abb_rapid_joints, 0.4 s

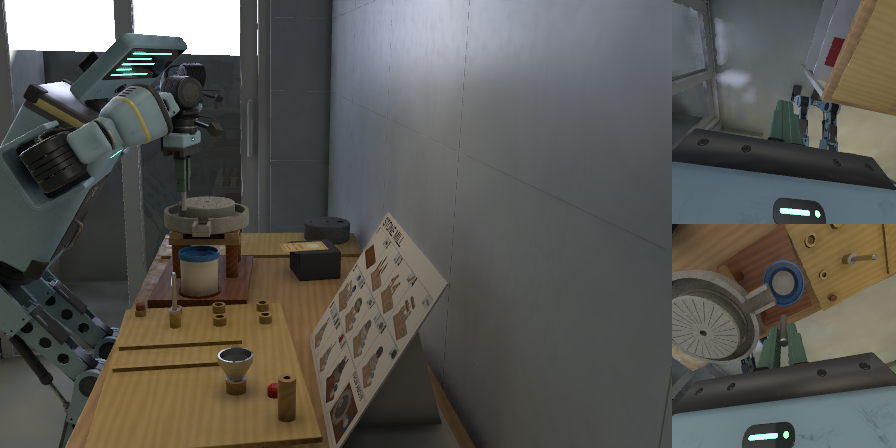R joints 150 76 -89 110 -73 115 -128, 401 -424 1066, -1 -1 -100, -25 -97 2, 11. L joints 156 67 -91 123 119 -109 59, 366 313 1081, 1 2 -100, -1 -100 -2, 0. Torso joints 356. Base. Camera 558 -1931 1358, 12 96 -24, 99 -12 3
T_ROB_R: MoveAbsJ [149.6,76.3,-89.5,110.1,-72.7,115.2,-127.8], vmax, fine, tool0;
T_ROB_R: g_MoveTo 11.1;
T_ROB_L: MoveAbsJ [156.3,67.1,-91.2,123.0,119.0,-108.9,59.5], vmax, fine, tool0;
T_ROB_L: g_MoveTo 0.0;
Set_torso [356.4];
Set_base [0.0,0.0,0.0];

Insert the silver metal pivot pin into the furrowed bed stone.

T_ROB_R: MoveAbsJ [149.2,74.3,-89.1,110.6,-71.7,114.6,-123.7], vmax, fine, tool0;
T_ROB_R: g_MoveTo 0.0;
T_ROB_L: MoveAbsJ [156.3,67.2,-91.2,122.9,118.9,-108.9,59.4], vmax, fine, tool0;
Set_base [0.1,0.1,0.0];
